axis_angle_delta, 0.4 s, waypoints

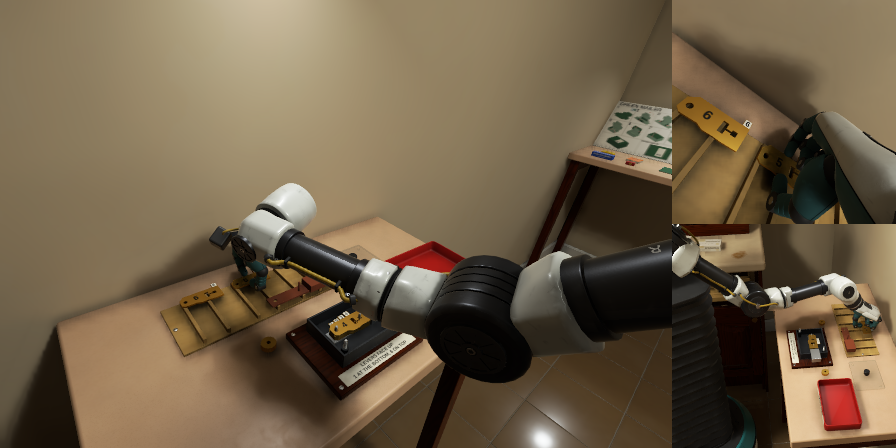R 626 -379 875, -1 0 -100, 90 -43 -1, 12, tips 18 27 107, 18 65 108, 7 44 67, -10 41 60, -21 40 55. Base. Camera 276 65 1313, 33 -82 -47, -90 -42 9

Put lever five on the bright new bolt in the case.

position: -1.7 0.1 2.7; rotation: 0.31 0.61 0.72 0.7; gripper: 0.0; thumb: 0.0 0.9 -0.4; index: 0.2 -1.0 -0.5; middle: 0.0 0.1 -0.2; ring: -0.1 0.1 -0.2; little: 0.0 0.1 -0.2
base: 0.0 0.0 0.0
